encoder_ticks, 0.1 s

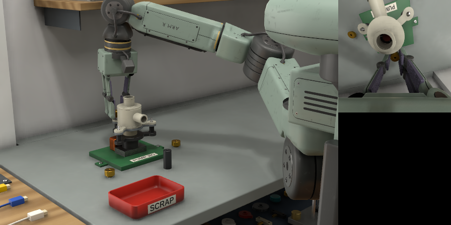R joints 42 108 -77 79 -78 102 -124, 806 0 111, 9 0 -100, 27 96 3, 20. Torso joints 560. Camera -213 703 444, 73 -63 -27, -65 -76 -1
2524,3276,1176,2943,1162,3209,641,20,560

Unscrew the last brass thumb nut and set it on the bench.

2508,3293,1185,2921,1172,3225,641,12,560
